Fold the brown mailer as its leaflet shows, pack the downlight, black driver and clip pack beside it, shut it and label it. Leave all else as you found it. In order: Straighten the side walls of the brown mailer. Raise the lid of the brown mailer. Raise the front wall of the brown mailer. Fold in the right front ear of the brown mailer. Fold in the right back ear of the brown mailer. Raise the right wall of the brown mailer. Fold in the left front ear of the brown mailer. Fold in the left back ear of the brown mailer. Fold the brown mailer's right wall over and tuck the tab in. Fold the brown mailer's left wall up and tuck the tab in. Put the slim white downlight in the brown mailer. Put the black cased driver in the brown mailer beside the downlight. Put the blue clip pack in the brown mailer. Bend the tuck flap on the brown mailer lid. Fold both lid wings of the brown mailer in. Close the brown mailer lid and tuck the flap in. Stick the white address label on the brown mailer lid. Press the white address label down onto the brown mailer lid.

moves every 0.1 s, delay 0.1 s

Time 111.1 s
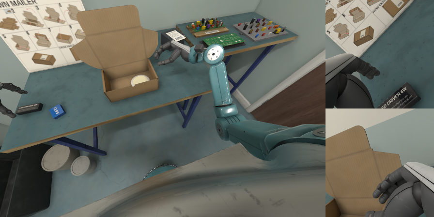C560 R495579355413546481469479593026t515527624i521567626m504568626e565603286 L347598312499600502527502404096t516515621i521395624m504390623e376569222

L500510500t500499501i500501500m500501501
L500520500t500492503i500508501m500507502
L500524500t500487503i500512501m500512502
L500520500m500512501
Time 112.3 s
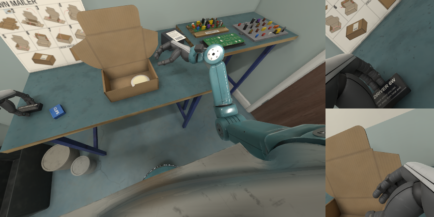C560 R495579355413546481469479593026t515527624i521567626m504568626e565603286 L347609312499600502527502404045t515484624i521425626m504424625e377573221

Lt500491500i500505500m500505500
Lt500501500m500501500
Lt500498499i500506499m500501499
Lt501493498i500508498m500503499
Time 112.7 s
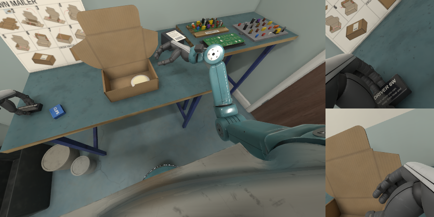C560 R495579355413546481469479593026t515527624i521567626m504568626e565603286 L347609312499600502527502404034t515480625i521431626m504430625e377573221

Lt501489498i500508498
Lt501488498i500508498m500504499
Lt501488498
Li499509498m500504499
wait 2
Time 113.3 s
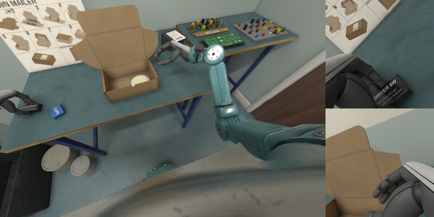C560 R495579355413546481469479593026t515527624i521567626m504568626e565603286 L347609312499600502527502404032t515479624i521433625m504432625e377573221

L501490500
L504479501500501500500
L517473503499505501500
L533474505498509502500
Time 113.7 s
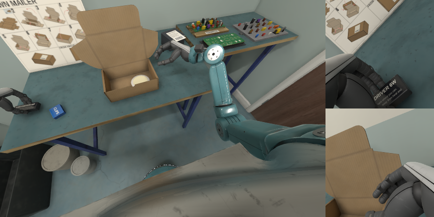C560 R495579355413546481469479593026t515527624i521567626m504568626e565603286 L347605312499600502527502404031t515479624i521433625m504432625e377572221

L547476507497511503500
L555478509497510502500
L559480510498509502500
L560481511499508501500
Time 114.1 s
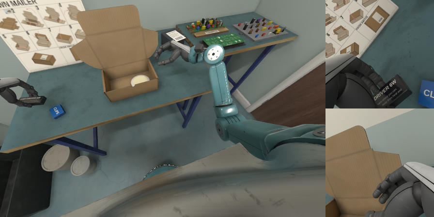C560 R495579355413546481469479593026t515527624i521567626m504568626e565603286 L365594314495600499513499401031t515479624i521433625m504432625e377571224

L561483512499507500500
L561486513498507500500
L560487515499507500500
L560488517499506500500
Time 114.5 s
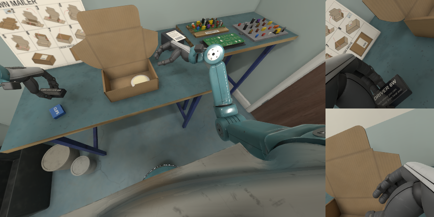C560 R495579355413546481469479593026t515527624i521567626m504568626e565603286 L391587319494600498502498400031t515479624i521433625m504432625e380572234

L560489518500506499500
L560491520500506499500
L558494523500506498500
L557497526501506498500
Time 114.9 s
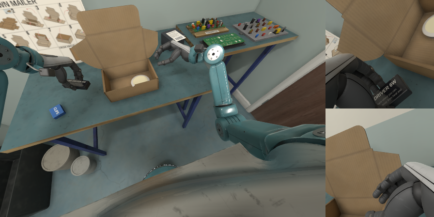C560 R495579355413546481469479593026t515527624i521567626m504568626e565603286 L416583327494600498493497400031t515479624i521433625m504432625e389572249

L555502530502506497500
L550508531502506496500
L538524527502506496500
L524538520503506497500
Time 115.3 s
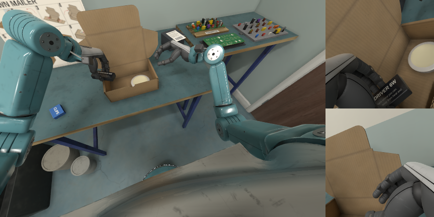C560 R495579355413546481469479593026t515527624i521567626m504568626e565603286 L439583339497600499484499401031t515479624i521433625m504432625e403572263

L510544511
L502540504
L499532500501500499500
L498524499e497509492
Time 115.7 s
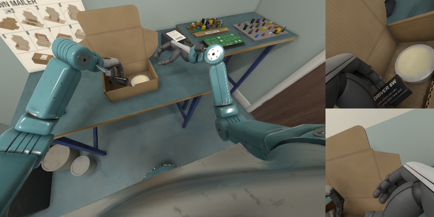C560 R495579355413546481469479593026t515527624i521567626m504568626e565603286 L446599345500600502479502402031t515479624i521433625m504432625e408579262

L499516499
L500511500
L500506500
hold
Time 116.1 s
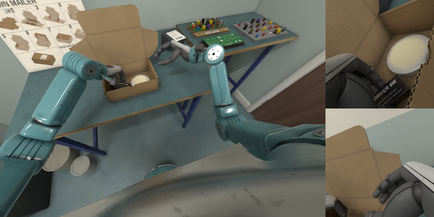C560 R495579355413546481469479593026t515527624i521567626m504568626e565603286 L446606344501600502479502402031t515479624i521433625m504432625e408582259

hold
hold
L500500500t500494499i500504499m500502500
Lt499500500i500501500m500501500
Lt500501500i500499500m500499500
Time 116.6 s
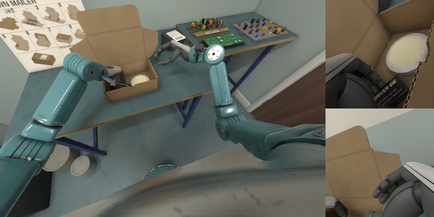C560 R495578355413546481469479593026t515527624i521567626m504568626e565603286 L446608344501600502479502402032t515479624i521433625m504432625e408582259

L500499500t500501500i500498500m500498500
L500497500t500502500i500497500m500497500
L500493500t500503500i500497500m500497500
L500478499t500508500i500489500m500491500
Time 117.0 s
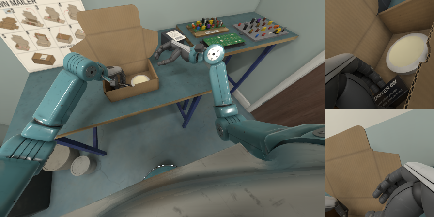C560 R495579355413546481469479593026t515527624i521567626m504568626e565603286 L446607344501600502479502402036t515481624i521431626m503430625e408582259

L500462498t500512500i500485500m500486500
L496451495500505500500t500513500i500484500m500484500
L488450491501510500500t500507500
L469466484502514500500
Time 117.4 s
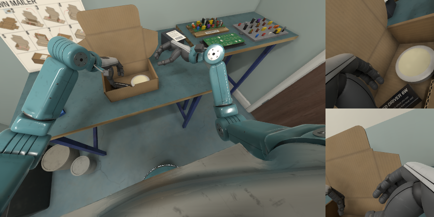C560 R495578355413546481469479593026t515527624i521567626m504568626e565603286 L446596344501600502478503402056t515490625i521419626m503419625e406576262

L453485477502517499500m501498500
L443499473501517499500
L442504472501514500500
L443507472500511500500
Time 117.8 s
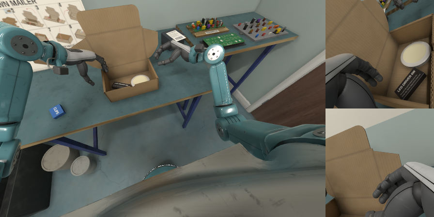C560 R495579355413546481469479593026t515527624i521567626m504568626e565603286 L431584336502600505458505409068t515495624i521412626m504411625e393573253

L444508472499510500500
L444510471499510501500
L445511471499509501500
L446514470499509501500
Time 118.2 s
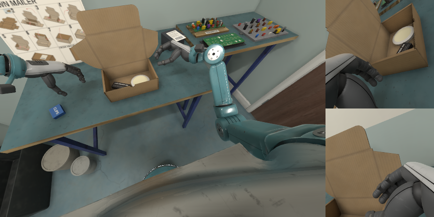C560 R495579355413546481469479593026t515527624i521567626m504568626e565603286 L404588323503600505442506419069t515495624i521412626m504411625e383572239

L449517470498509501500
L459523474498510501500
L471526481498509501500
L485517490499505501500
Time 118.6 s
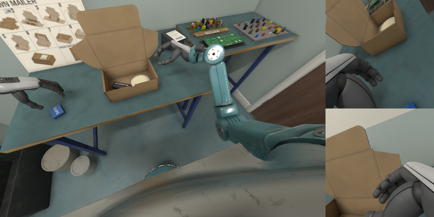C560 R495578355413546481469479593026t515527624i521567626m504568626e565603286 L384595310503600503431504427069t515495624i521412626m504411625e378570229

L495506496499502501500
hold
hold
L500509501t500498500i500501500m500503500
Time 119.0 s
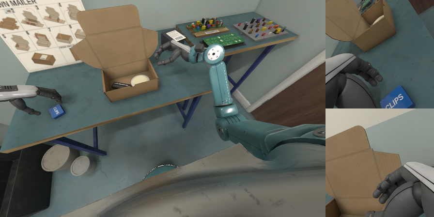C560 R495578355413546481469479593026t515527624i521567626m504568626e565603286 L379599308502600502428502431069t515495624i521412626m504411625e377571227

L500518501t500495500i500504500m500505500
L500521500
L500518500t500496500m500505500
L500513500t500496500i500504500m500505500
